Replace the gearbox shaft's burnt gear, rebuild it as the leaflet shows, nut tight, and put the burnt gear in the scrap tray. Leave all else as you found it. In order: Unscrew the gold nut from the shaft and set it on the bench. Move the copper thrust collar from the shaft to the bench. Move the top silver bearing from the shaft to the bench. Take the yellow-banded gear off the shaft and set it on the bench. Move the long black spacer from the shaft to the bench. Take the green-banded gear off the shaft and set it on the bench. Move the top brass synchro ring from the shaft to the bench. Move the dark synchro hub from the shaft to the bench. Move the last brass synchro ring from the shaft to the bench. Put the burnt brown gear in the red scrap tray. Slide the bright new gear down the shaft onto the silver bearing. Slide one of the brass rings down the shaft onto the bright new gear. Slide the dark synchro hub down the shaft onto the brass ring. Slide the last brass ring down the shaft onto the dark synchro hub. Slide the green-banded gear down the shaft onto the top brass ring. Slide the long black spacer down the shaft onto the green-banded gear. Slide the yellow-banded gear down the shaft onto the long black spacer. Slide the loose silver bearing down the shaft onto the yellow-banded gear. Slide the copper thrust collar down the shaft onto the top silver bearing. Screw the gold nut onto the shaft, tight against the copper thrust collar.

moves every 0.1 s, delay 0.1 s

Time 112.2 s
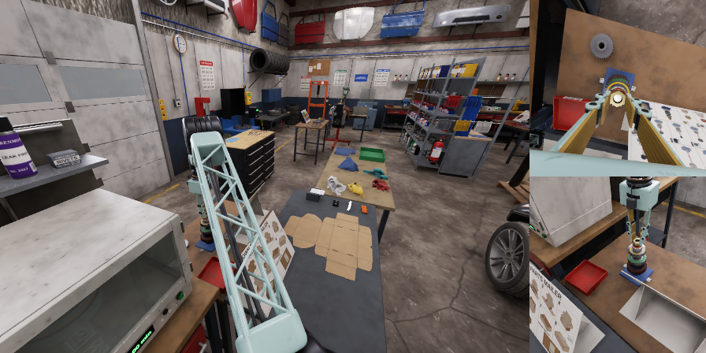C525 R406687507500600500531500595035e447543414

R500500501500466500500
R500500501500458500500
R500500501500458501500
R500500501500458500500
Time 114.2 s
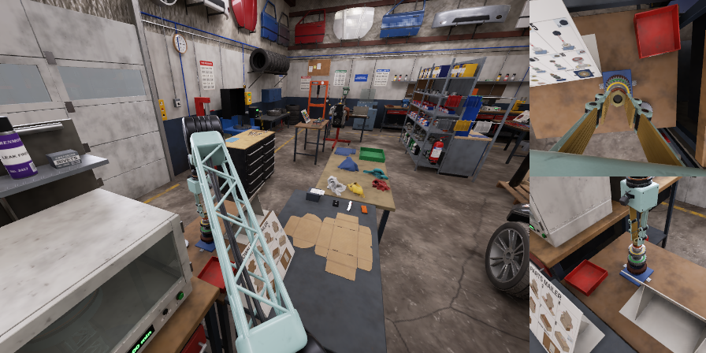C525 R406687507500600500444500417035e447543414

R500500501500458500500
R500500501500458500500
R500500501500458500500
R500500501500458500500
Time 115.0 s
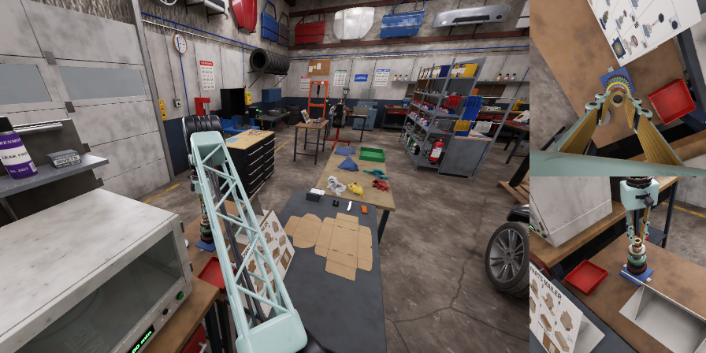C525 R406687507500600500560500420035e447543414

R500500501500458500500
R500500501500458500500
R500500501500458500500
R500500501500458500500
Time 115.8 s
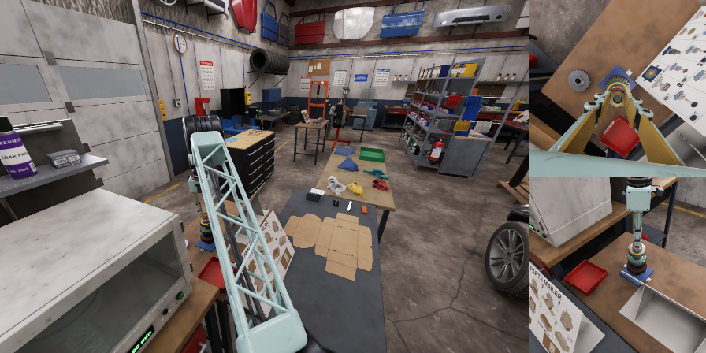C525 R406687507500600500598500520044e447543414

hold
hold
R500500500500517500500
R500500500500534500500
R500500500500542500500
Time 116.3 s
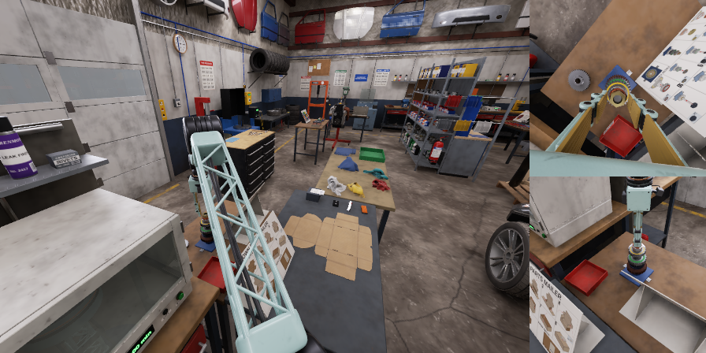C525 R406687507500600500599500513051e447543414

R500500500500542500500
R500500500500542500500
R500500500500542500500
R500500500500542500500
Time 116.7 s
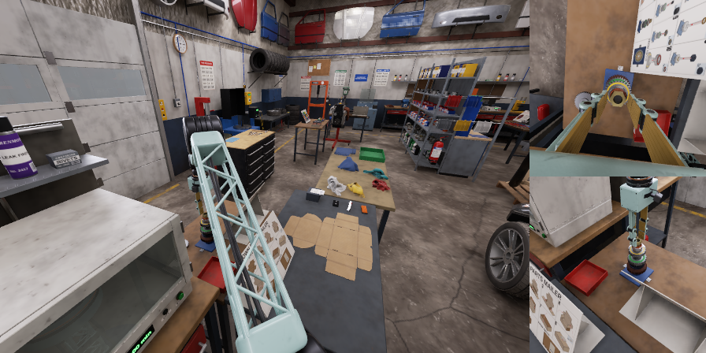C525 R406687507500600500588500453051e447543414

R500500500500542500500
R500500500500542500500
R500500500500541500500
R500500500500541500500
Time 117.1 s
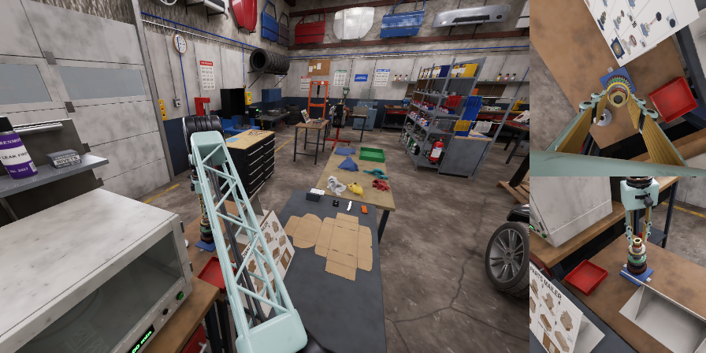C525 R406687507500600500544500410051e447543414

R500500500500542500500
R500499500500542500500
R500499500500541500500
R500500500499541500500
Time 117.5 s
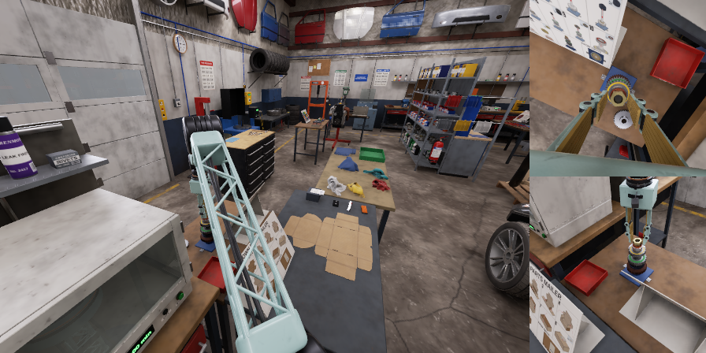C525 R406687507500600500484500401051e447543414

R500501500499542500500
R500500501500542500500
R500499500500542500500
R500500500500542500500
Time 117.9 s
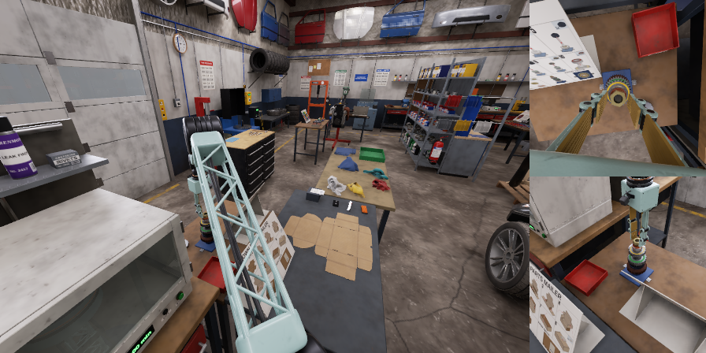C525 R406687507500600500430500429051e447543414

R500501500500541500500
R500500500500541500500
R500499500500542500500
R500500500500542500500
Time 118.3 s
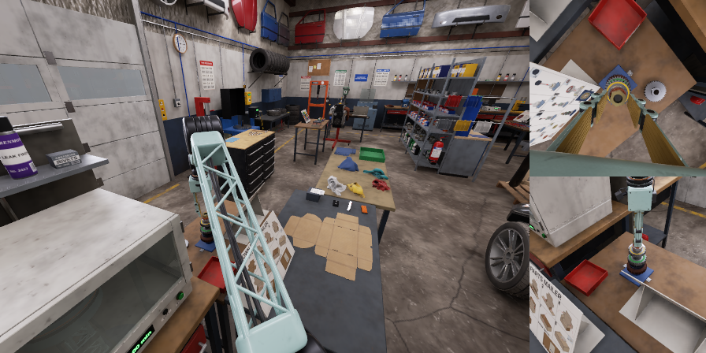C525 R406687507500600500402500483051e447543414

R500500500500542500500
R500500500500542500500
R500500500500541500500
R500500500500541500500
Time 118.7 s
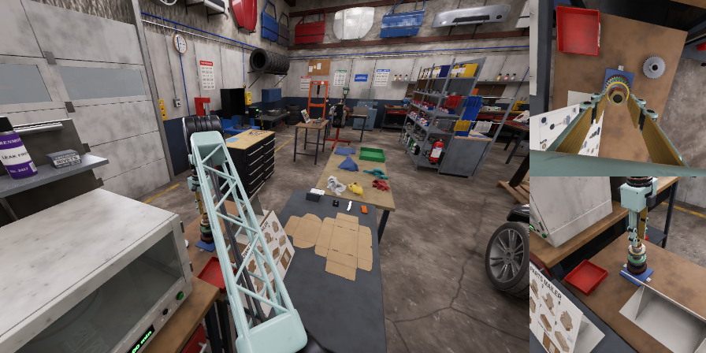C525 R406687507500600500410500543051e447543414

R500500500500542500500
R499500500500542500500
R500500500500542500500
R500500500500542500500
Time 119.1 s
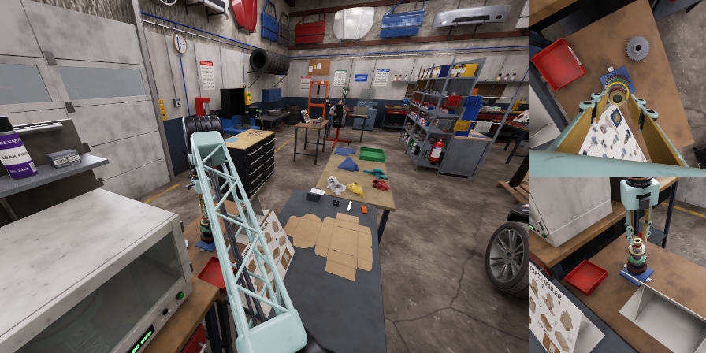C525 R406687507500600500452500588051e447543414

R500500500500542500500
R500500500500541500500
R500500500500537500500
R500499500500522500500
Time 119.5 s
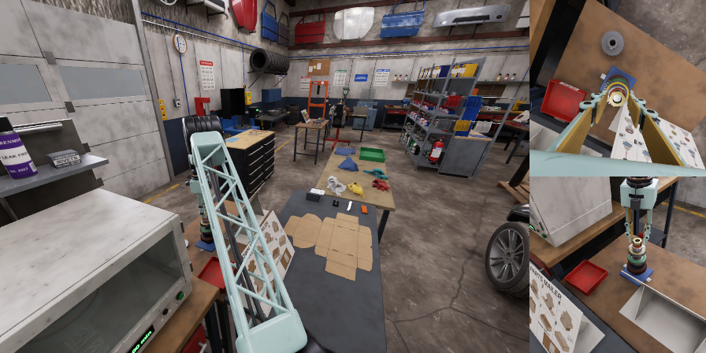C525 R406687507500600500511500599051e447543414

hold
hold
R500500500500500500472
hold
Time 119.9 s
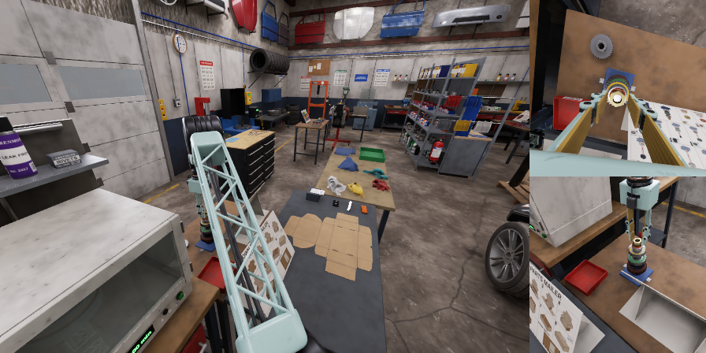C525 R406687507500600500531500595051e447543414

hold
hold
hold
hold
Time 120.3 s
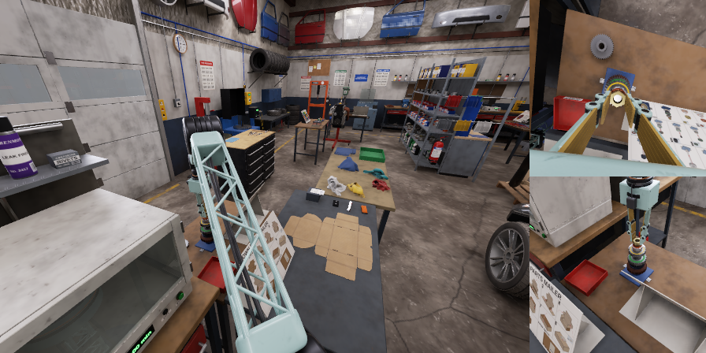C525 R406687507500600499531500595035e447543414

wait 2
R500500501501483500500
R500500501501466500500
R500500501500458500500
R500500501500458500500
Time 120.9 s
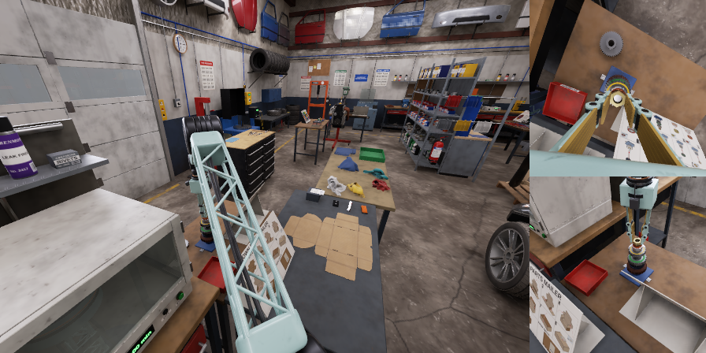C525 R406687507500600500500500600035e447543414

R500500501501458500500
R500500501500457500500
R500500502500457500500
R500500502501458500500
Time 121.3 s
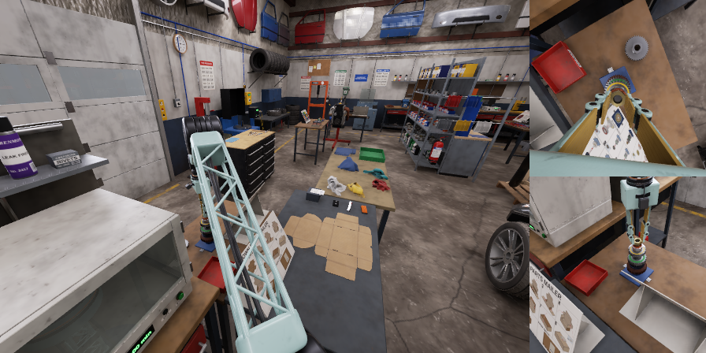C525 R406687507500600499442501581035e447543414

R500500502500458500500
R500500502500458500500
R500500502501458500500
R500500502501458500500
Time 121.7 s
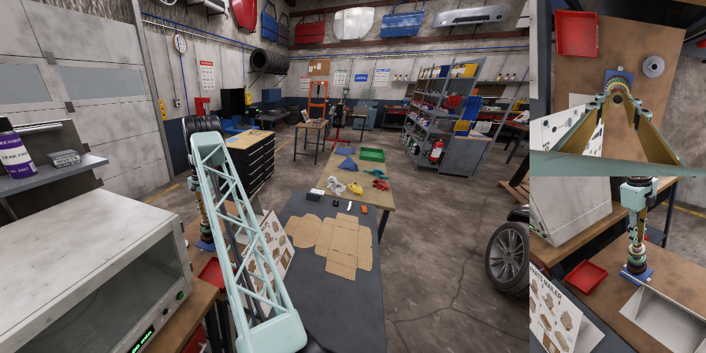C525 R406687507500600499406501533035e447543414

R500500502500457500500
R500500502501458501500
R500500502501458501500
R500500502500458500500
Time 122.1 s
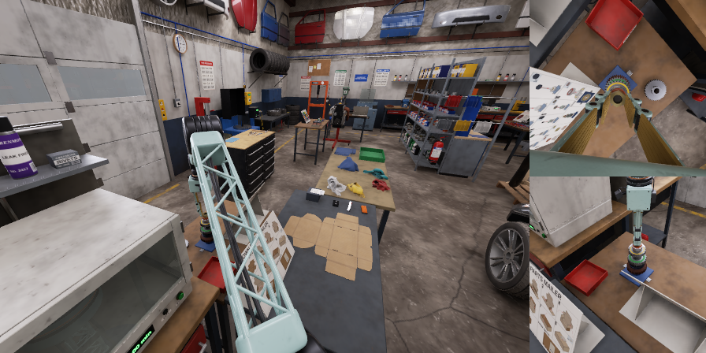C525 R406686507500600500404500472035e447543414

R499500502500457500500
R499500502500457501500
R499500502501458501500
R500500502501458500500
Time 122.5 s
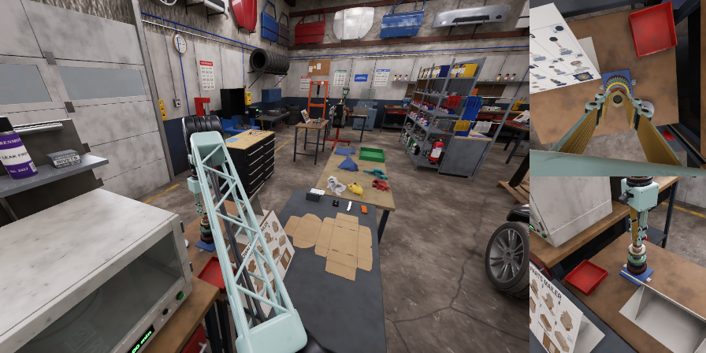C525 R406686507500600499438500421035e447543414

R499500502500458500500
R499500502500458501500
R499500502500458501500
R499500501500457501500
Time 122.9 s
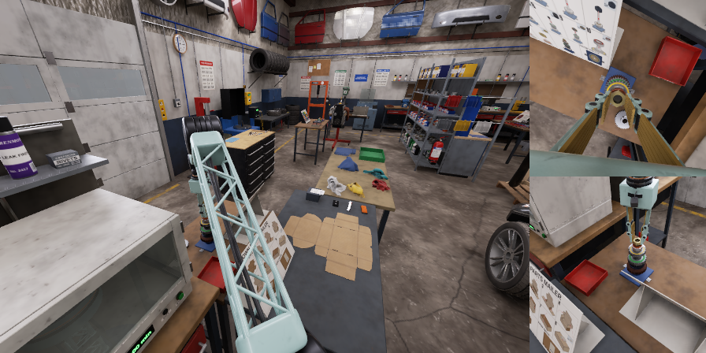C525 R406686507500600500495500400035e447543414

R499500501500457501500
R499500501500458500500
R499500501500458500500
R499500501500458501500
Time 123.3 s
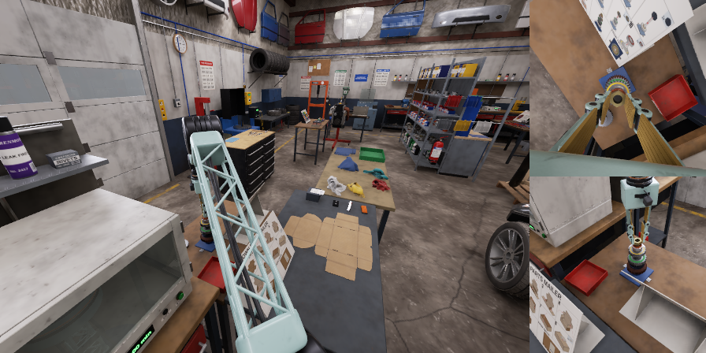C525 R406686507501600500554500416035e447543414

R500500501500458500500
R500500501500458500500
R499500501500457500500
R499500501500457500500
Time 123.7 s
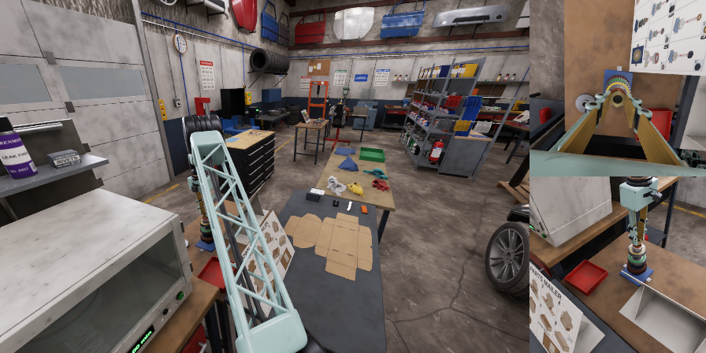C525 R406686507500600500593500463035e447543414

R499500501500458500500
R500500501500463500516
R500500501500477500500
hold
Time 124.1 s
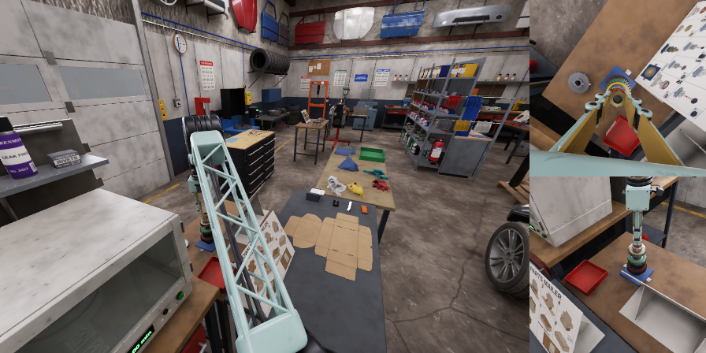C525 R406686507500600500598500518035e447542414

hold
hold
hold
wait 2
R500500500500517500500
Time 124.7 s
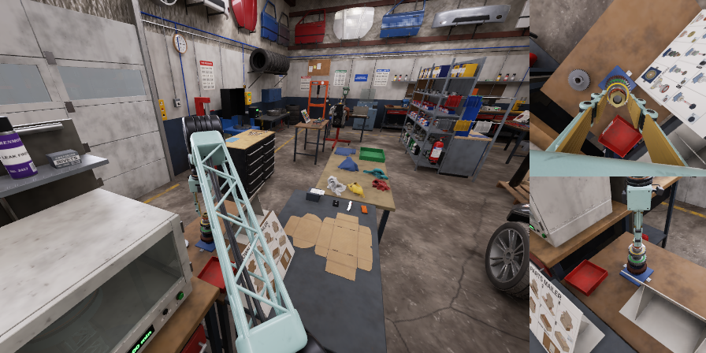C525 R406686507500600500598500521051e447543414

R500500500500534500500
R500500500500541500500
R500500500500542500500
R500500500500542500500
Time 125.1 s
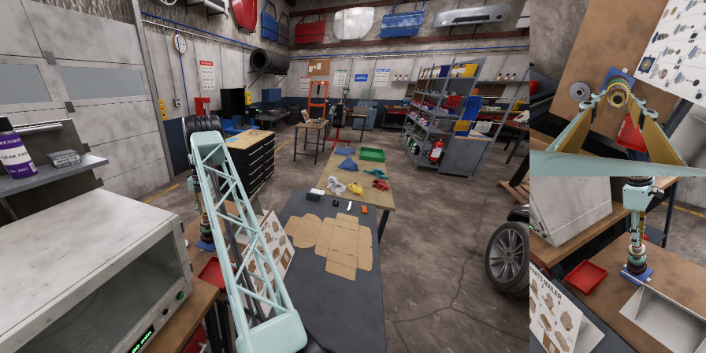C525 R406686507500600500598500482051e447543414

R500500500500542500500
R500500500500542500500
R500500500500542500500
R500500500500541500500
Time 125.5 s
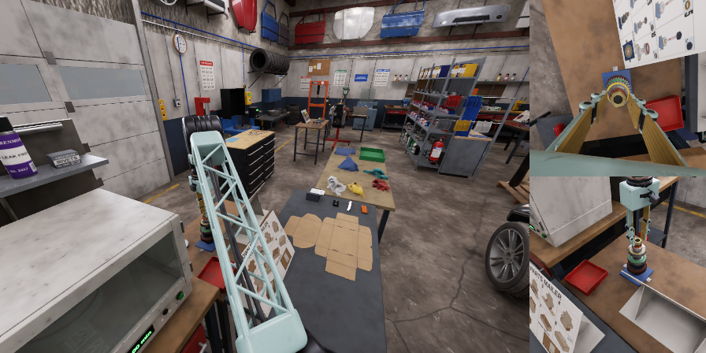C525 R406686507500600500569500428051e447543414

R500500500500541500500
R500500500500542500500
R500500500500542500500
R500500500500541500500
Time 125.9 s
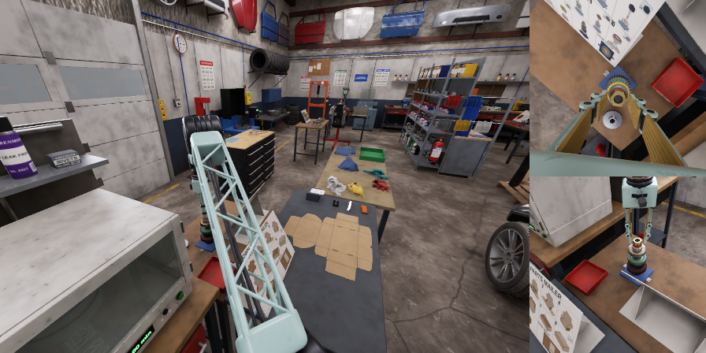C525 R406686507500600500515500401051e447543414

R500500500500541500500
R500500500500542500500
R500500500500542500500
R500500500500542500500
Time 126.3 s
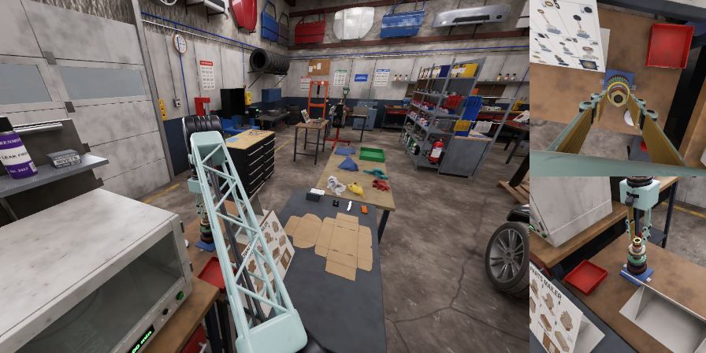C525 R406686507500600500455500411051e447543414

R500500500500542500500
R500500500500542500500
R500500500500541500500
R500500500500541500500
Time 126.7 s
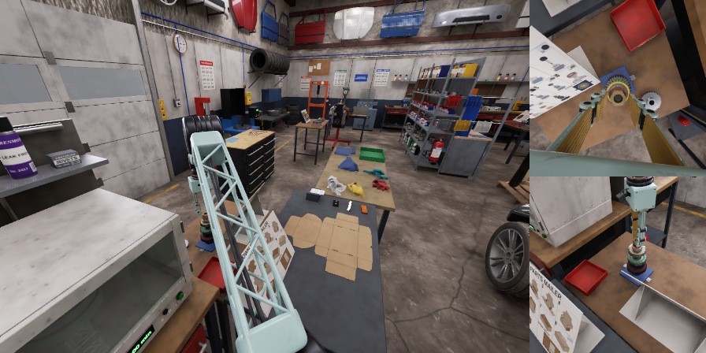C525 R406686507500600500411500454051e447543414

R500500500500542500500
R500499500500542500500
R500500500500541500500
R500500500500541500500
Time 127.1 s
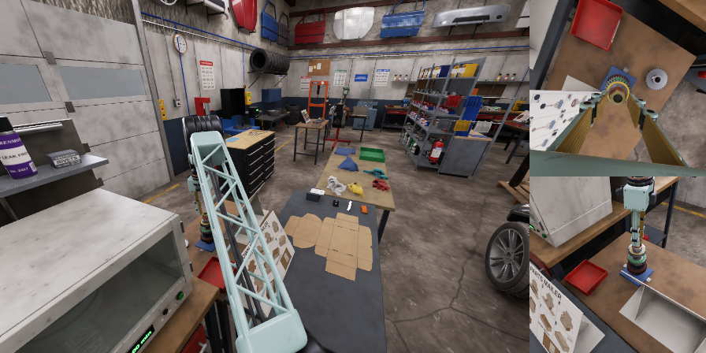C525 R406686507500600500401500514051e447543414

R500500500500542500500
R500500500500542500500
R500500500500542500500
R500500500500542500500
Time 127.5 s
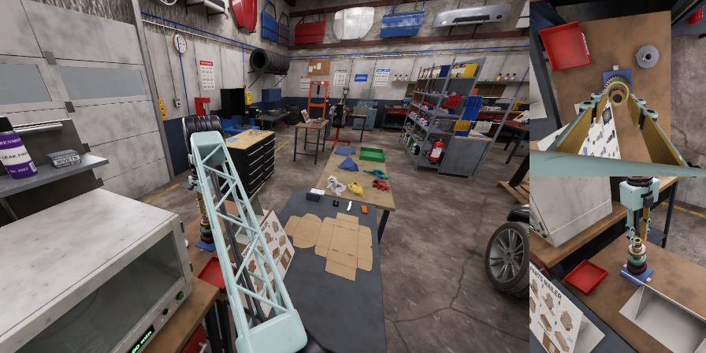C525 R406686507500600500427500569051e447543414

R500500500500542500500
R500500500500542500500
R500500500500541500500
R500500500500541500500
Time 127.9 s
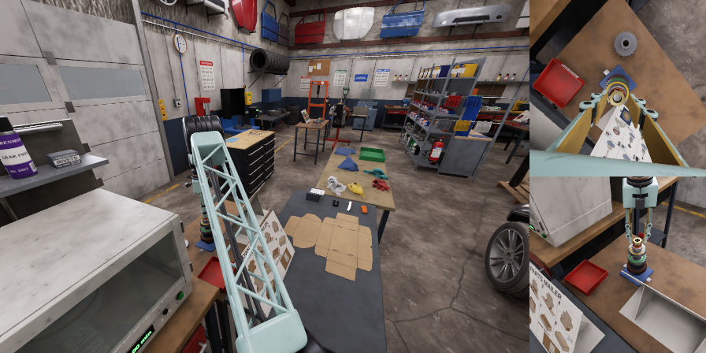C525 R406686507500600500481500598051e447543414

R500499500501537500500
R500500500500522500500
R499500500500508500500
hold
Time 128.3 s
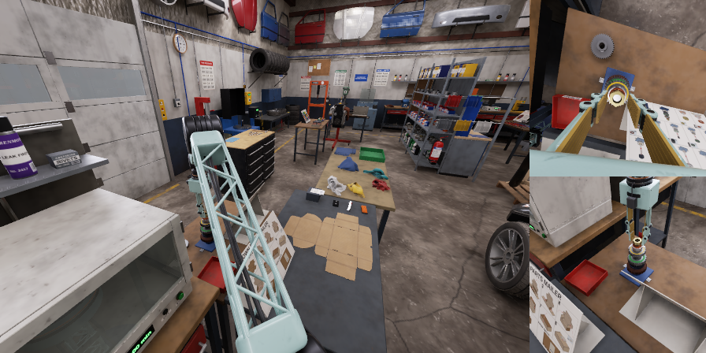C525 R406686507500600500530500595051e447543414

R500500500500499500472
hold
hold
hold
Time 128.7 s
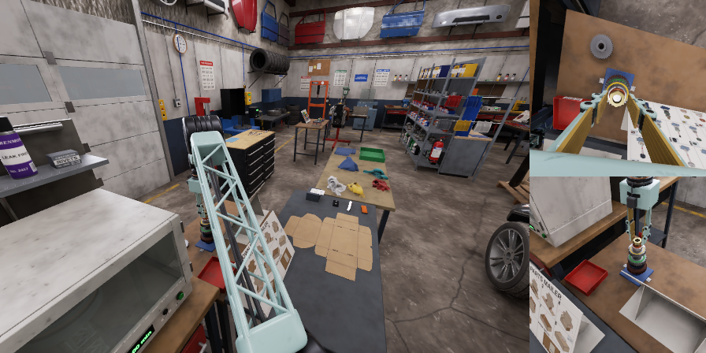C525 R406686507500600500531500595043e447543414

hold
hold
hold
hold
R500500501501483500500
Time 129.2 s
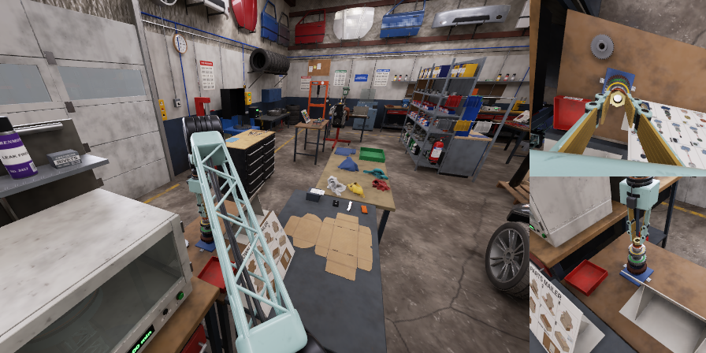C525 R406686507500600499531501595035e447543414

R500500501501466500500
R500500501500459500500
R500500502500458500500
R500500502501458500500
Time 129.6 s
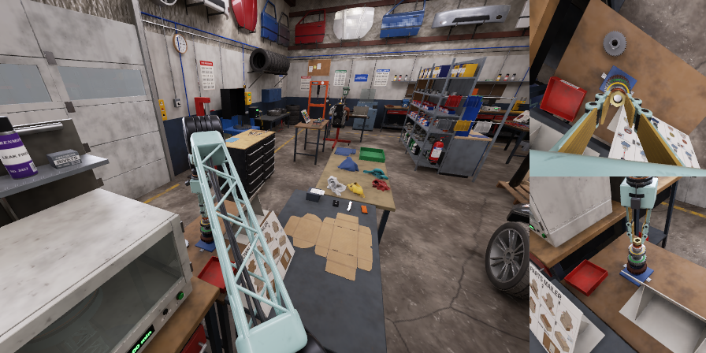C525 R406686507500600499493501600035e447543414

R500500502501458500500
R500500502500458500500
R500500502500458500500
R500500502501458500500
